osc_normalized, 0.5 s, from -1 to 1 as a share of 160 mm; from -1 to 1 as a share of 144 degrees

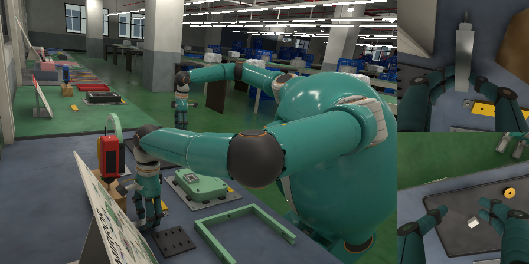R 480 -419 86, 1 -1 -100, -34 94 -1, 53, tips 0 -36 145, 12 35 147, -12 35 147. L 535 201 18, 1 0 -100, 63 -78 1, 18, tips 0 17 145, 12 -18 146, -12 -18 146. Base. Camera 447 816 483, -5 -95 -31, -100 2 9

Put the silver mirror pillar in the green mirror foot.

[0.000, 0.000, 0.000, 0.000, 0.000, 0.000, 0.15, 0.000, 0.000, 0.000, 0.000, 0.000, 0.000, 0.000, 0.000, 0.000, -0.052, -0.039, 0.035, 0.000, 0.000, -0.071, 0.96, 0.000, 0.000, 0.000, 0.000, 0.000, 0.000, 0.000, 0.000, 0.000, 0.000, 0.000, 0.000]
